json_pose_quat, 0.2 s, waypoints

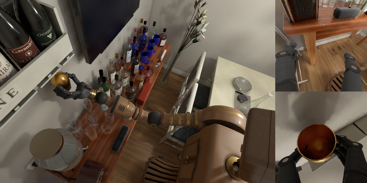R 860 -36 1393, 66 34 67, -46 89 -1, 69, tips 0 -49 145, 23 37 147, 0 37 147, -23 39 147. L 317 253 853, 76 -40 -51, -44 -90 4, 126, tips 0 76 145, 23 -74 147, 0 -74 147, -23 -74 147. Camera 439 210 2006, 11 -51 -85, -91 -40 12
{"right": {"position": [0.860, -0.036, 1.393], "rotation": [0.888, -0.098, 0.394, 0.214], "gripper": 0.069, "thumb": [0.000, -0.049, 0.145], "index": [0.023, 0.037, 0.147], "middle": [0.000, 0.037, 0.147], "ring": [-0.023, 0.039, 0.147]}, "left": {"position": [0.317, 0.253, 0.853], "rotation": [0.132, 0.848, -0.187, 0.478], "gripper": 0.126, "thumb": [0.000, 0.076, 0.145], "index": [0.023, -0.074, 0.147], "middle": [0.000, -0.074, 0.147], "ring": [-0.023, -0.074, 0.147]}}

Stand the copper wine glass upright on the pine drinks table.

{"right": {"rotation": [0.888, -0.098, 0.395, 0.214], "gripper": 0.054, "thumb": [0.000, -0.044, 0.145], "index": [0.023, 0.034, 0.146], "middle": [0.000, 0.033, 0.146], "ring": [-0.023, 0.032, 0.146]}}
